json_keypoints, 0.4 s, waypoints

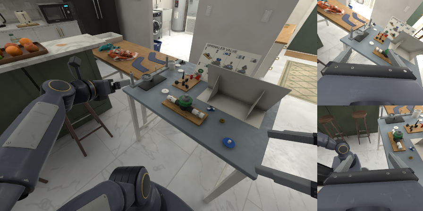R 299 -51 339, 4 85 -53, 100 -5 -1, 110. L 251 471 324, 89 28 -36, 38 -89 24, 110. Base. Head 40 43. Camera 33 52 609, 55 47 -69, 65 -76 0
{"right": {"points": [294.6, -152.9, 403.2, 234.4, -47.9, 340.1, 364.2, -55.0, 338.5]}, "left": {"points": [144.6, 437.8, 368.0, 275.9, 413.4, 339.9, 226.4, 529.6, 308.9]}, "base": [0.0, 0.0, 0.000], "head": [0.705, 0.757]}

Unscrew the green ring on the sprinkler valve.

{"right": {"points": [296.0, -151.6, 403.3, 235.9, -46.6, 340.1, 365.7, -53.7, 338.6]}, "left": {"points": [146.1, 439.1, 366.0, 277.4, 414.8, 338.0, 227.9, 530.8, 306.8]}, "base": [61.6, 79.4, 0.114]}
